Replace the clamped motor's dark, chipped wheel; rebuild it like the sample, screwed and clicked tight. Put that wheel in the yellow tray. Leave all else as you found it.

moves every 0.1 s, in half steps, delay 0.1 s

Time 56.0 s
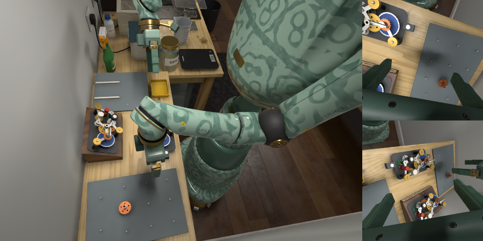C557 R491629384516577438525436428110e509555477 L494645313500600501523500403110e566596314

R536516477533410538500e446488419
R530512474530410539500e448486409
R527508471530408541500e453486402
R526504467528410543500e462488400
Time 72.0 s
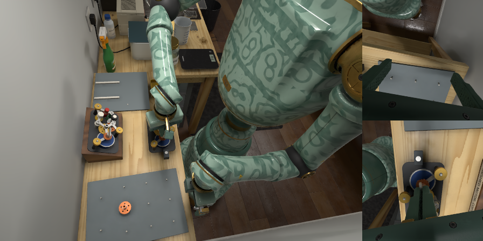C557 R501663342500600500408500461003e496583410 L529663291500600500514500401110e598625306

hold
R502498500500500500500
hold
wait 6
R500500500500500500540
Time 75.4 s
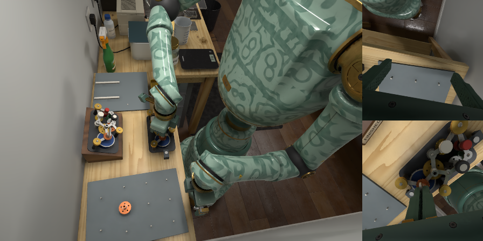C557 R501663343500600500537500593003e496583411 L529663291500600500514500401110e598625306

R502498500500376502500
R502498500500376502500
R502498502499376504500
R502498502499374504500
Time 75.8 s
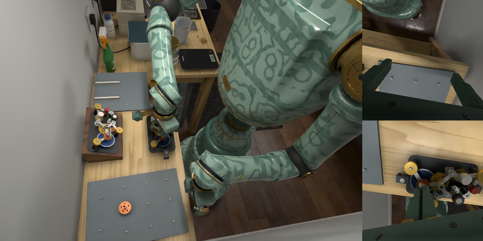C557 R501663342501600500442500581003e496584410 L529663291500600500514500401110e598625306

R502498502500374502500
R502498502500376502500
R502498502500376502500
R502498502500384502500
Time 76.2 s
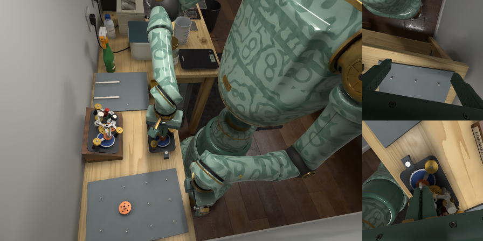C557 R501663342500600500400500505003e496584410 L529663291500600500514500401110e598625306

R502498502500424500500
R500498502500470500500
hold
hold
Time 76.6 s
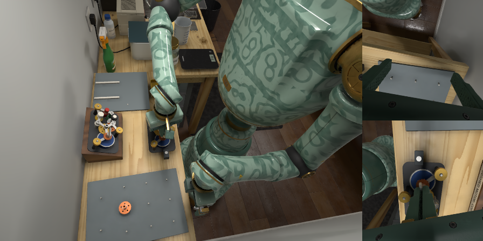C557 R501663342500600500408500461003e497584411 L529663291500600500514500401110e598625306

R500498502500502500540
R500498502500510500540e496492499
R500498502500552500532
R502500500500596500500
R502500498498618500500
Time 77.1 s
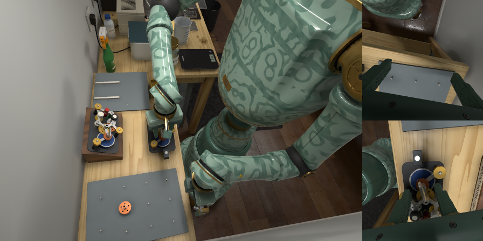C557 R501662343500600500403500475047e496583410 L529663291500600500514500401110e598625306

R502500500498622500500
R500498500498624500500
R500498500500624498500
R500500500500624498500
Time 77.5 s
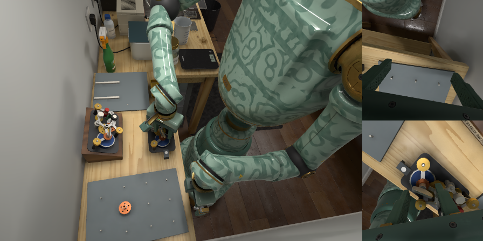C557 R501663343500600500412500548047e496583411 L529663291500600500514500401110e598625306

R500500500500624498500
R500500500500624500500e498494500
R502498500500624500500
R502498500498624500500
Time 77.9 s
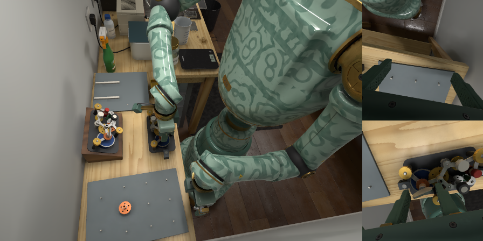C557 R501663343500600500494500600047e496583410 L529663291500600500514500401110e598625306

R500500500498624498500
R500500502498624498500
R500500500500614498500
R502498500500574500500
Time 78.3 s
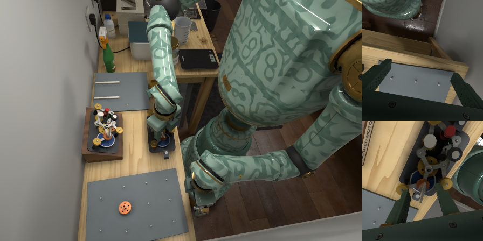C557 R501663343500600500566500575047e496583411 L529663291500600500514500401110e598625306

R502498500500522500460
R500500502500456500460
R500500500502406500474
R502500500502382502500
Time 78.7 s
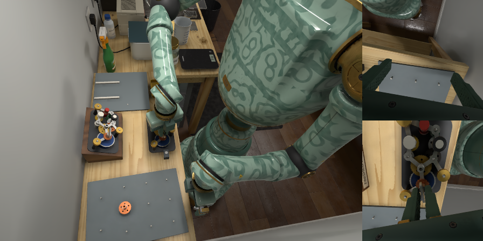C557 R501662343500600500586500552004e496583411 L529663291500600500514500401110e598625306

R502500500500376502500
R502500500500374502500
R502500500502374502500
R502500500502374502500
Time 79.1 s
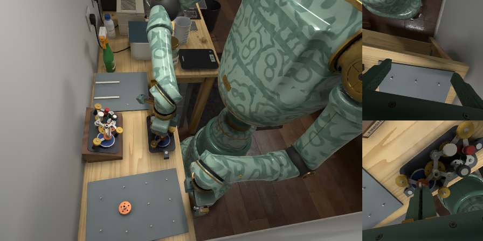C557 R501662343501600500516500599003e496583411 L529663291500600500514500401110e598625306

R502500500499376504500e498494500
R502500502499376504500
R502500502500376502500
R502500502500374502500
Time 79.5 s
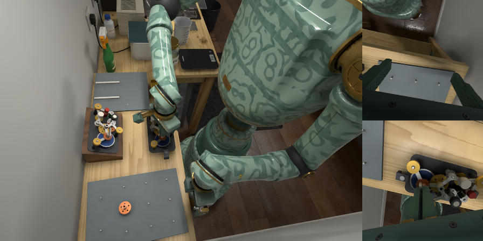C557 R501662342500600500433500574003e496583410 L529663291500600500514500401110e598624305

R502500502500374502500
R502500502500376502500
R502500502500384502500
R502500502500426500500
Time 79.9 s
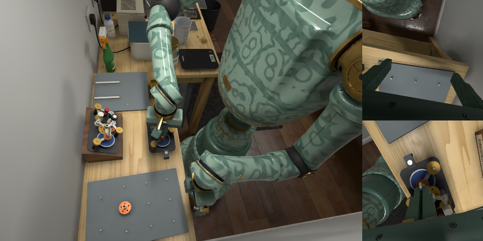C557 R501662342500600500400500493003e496583410 L529663291500600500514500401110e598624305

R500500502500470500500
hold
hold
R500500502500502500540
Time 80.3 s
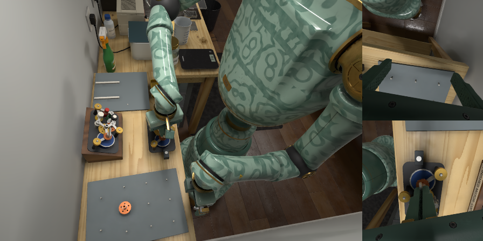C557 R501662342500600500408500461003e496583410 L529663291500600500514500401110e598624305

R500500502500510500540
R500500502500552500538
R502498500498596500500
R502498500498618500500
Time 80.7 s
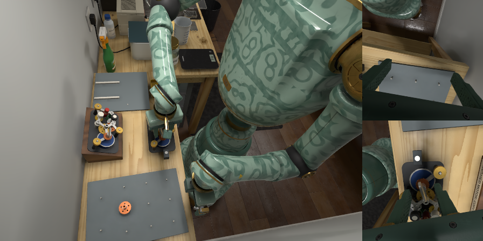C557 R501662343500600500406500467043e496583411 L529663291500600500514500401110e598624305

R500500500500624500500
R500500500500624498500
R502500498498624498500
R500500500498622500500e497494497
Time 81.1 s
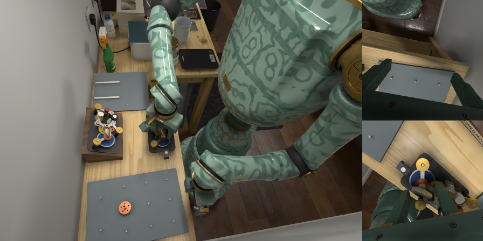C557 R501662343500600500418500558046e496583411 L529663291500600500514500401110e598624305

R500500500500624500500
R500498500500624498500
R502498500500624498500
R502500500498624498500
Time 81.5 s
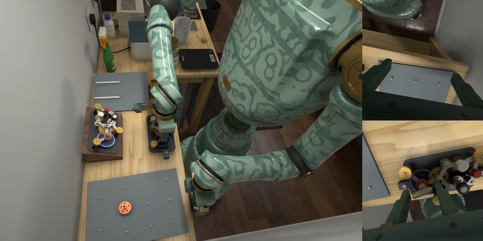C557 R501662343500600500493500600046e496583410 L529663291500600500514500401110e598625306

R502500500498624500500
R500500500500624500500
R500500500500616498500
R500500500500574498500
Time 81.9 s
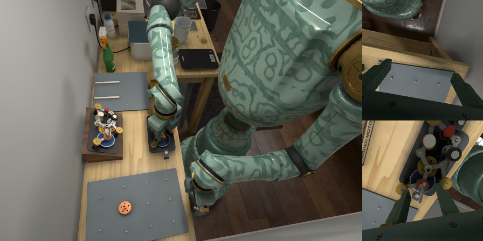C557 R501662343499600500574500568046e496583410 L529663291500600500514500401110e598625306

R500498502500522500460
R500498500500456500460
R500500500500406500469
R502500500500380502500
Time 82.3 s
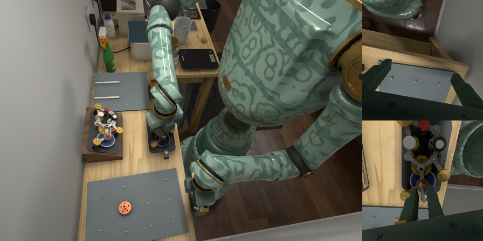C557 R501662343500600500586500551004e496583410 L529663291500600500514500401110e598625306

R502500500500376502500
R502500500502376502500
R502500500502376502500
R502500500500374502500
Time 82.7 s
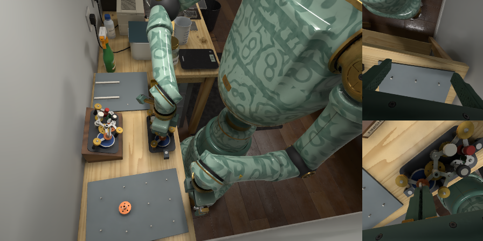C557 R501662343500600500527500596003e496583411 L529663291500600500514500401110e598625305

R502500500500374502500
R502500502499376504500e496496501
R502500502499376504500
R502500502500376502500
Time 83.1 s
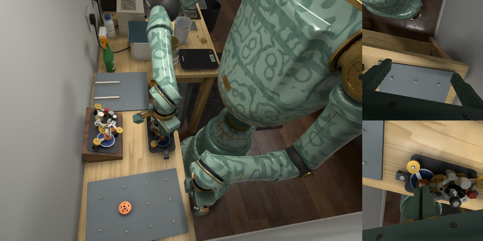C557 R501662342501600501433500574003e496583410 L529663291500600500514500401110e598625306

R502500502500374502500
R502500502500374502500
R502500502500384502500
R502500502500426500500
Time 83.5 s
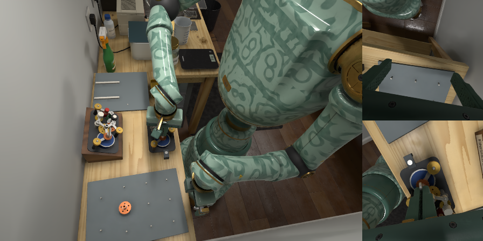C557 R501662342500600500400500493003e496583410 L529663291500600500514500401110e598625306

R500500502500470500500
hold
hold
R500500502500502500540
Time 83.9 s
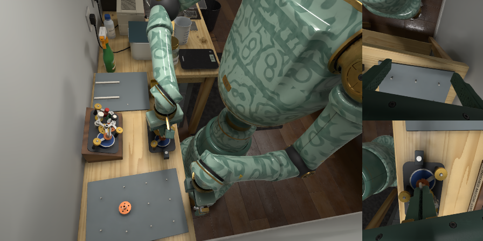C557 R501662343500600500408500460003e496583411 L529663291500600500514500401110e598625306

R500500502500512500540
R502500500500552500532
R502498498500594500500
R500498500498618500500
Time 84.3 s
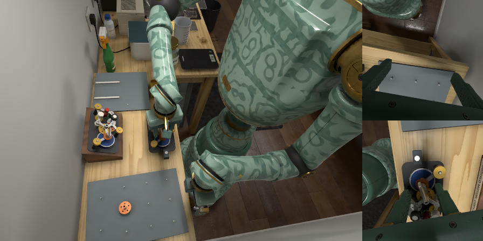C557 R501662343500600500403500475047e496583411 L529663291500600500514500401110e598625306

R500498500498624500500
R500500500500624498500
R500500500500624498500e499494496
R500500500500624500500
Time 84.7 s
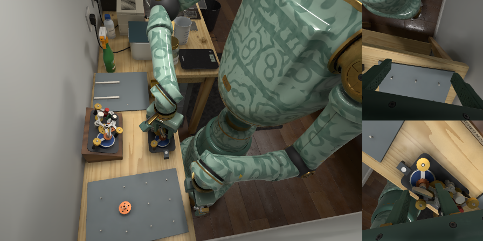C557 R501662343500600500418500558047e496584411 L529663291500600500514500401110e598625306

R502498500498622500500
R502500500498622498500
R500500500498624498500
R500500500500624498500
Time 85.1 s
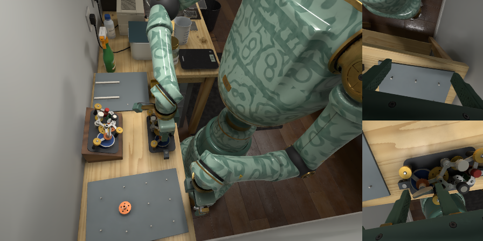C557 R501662343500600500494500600047e496583411 L529663291500600500514500401110e598625306

R502498500500624498500
R502498500500624498500
R500500500500616500500e498494498
R500500500500576500500
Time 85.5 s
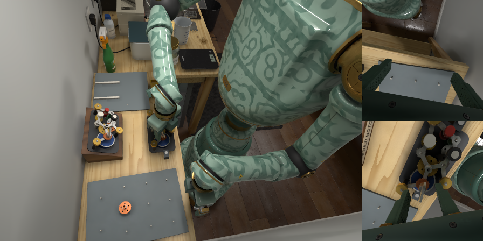C557 R501662343500600500566500575047e496583411 L529663291500600500514500401110e598625306

R500498500500524500460
R500498500500462500460
R500500502500416500465
R500500502500394502500
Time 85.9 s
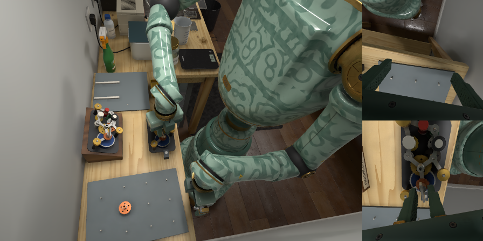C557 R501662343500600500590500543020e496582410 L529663291500600500514500401110e598625306

R500500500500390502500
R500500500502392502500
R500500500502392502500
R500500500502392502500
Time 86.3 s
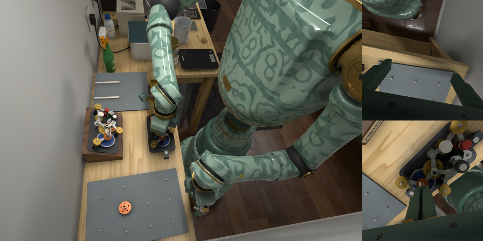C557 R501662343500600500528500596003e496583410 L529663291500600500514500401110e598625306

R500500502500398500500
R500496502500434500500
R500494500
R500494500500496502500
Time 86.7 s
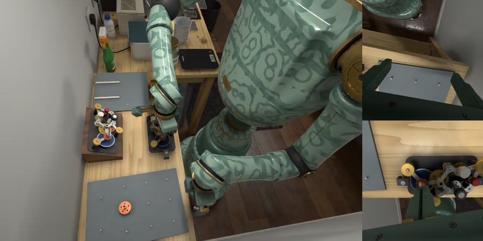C557 R501662343500600500463500593003e496583411 L529663291500600500514500401110e598625306

hold
hold
hold
R500488500
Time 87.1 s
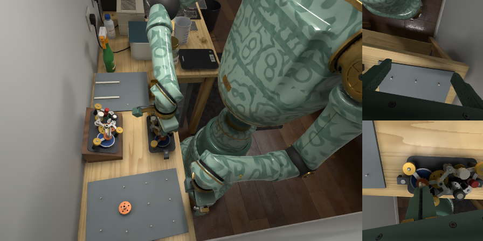C557 R501661343500600500461500592003e496583411 L529663291500600500514500401110e598625306

R498478502
R478480499
R458494497500492500500
R444524494500460500500
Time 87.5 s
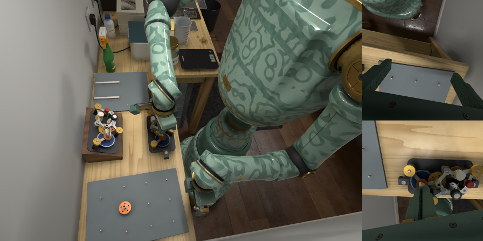C557 R498658343500600500461500592003e495581411 L529663291500600500514500401110e598625306

R440552493500422500500
R440568495500402502500
R444572496500406502500
R456562497500438502500
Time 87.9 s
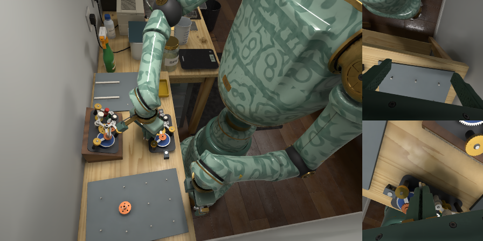C557 R487667341501600500424501565003e498585408 L529663291500600500514500401110e598625306

R468548497
R484532501
R494520501
R500512500
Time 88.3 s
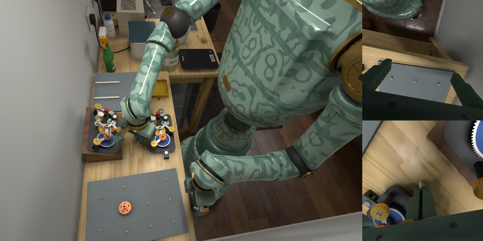C557 R480678341500600500409500542003e504590401 L529663291500600500514500401110e598625306

R502508498
hold
R502506500
hold
hold
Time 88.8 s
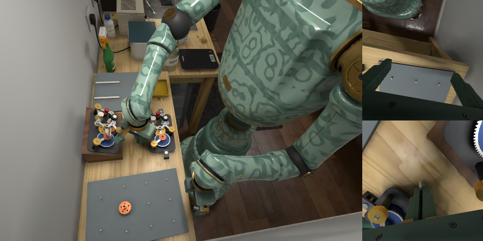C557 R480679341500600500409500542003e505590400 L529663291500600500514500401110e598625306

R502502500
R502500500500500500517
hold
hold
R500498500
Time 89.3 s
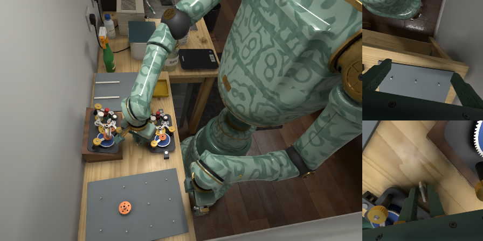C557 R480679341500600500409500542020e505590400 L529663291500600500514500401110e598625306

R500494500
R503476505500498500500 L500500500
R509456514500496500509e465478541
R519446535500496500500e453472566
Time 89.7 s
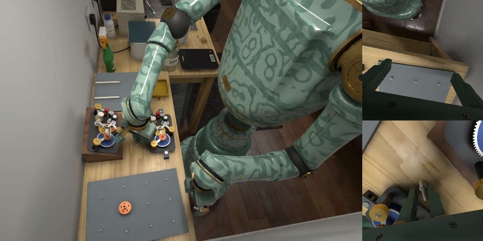C557 R480678341500600500409500542020e504590402 L529663291500600500514500401110e598625306

R529448553500496500500e456472583
R537456567500494500500e463476588
R540466572
R536480563500496498500
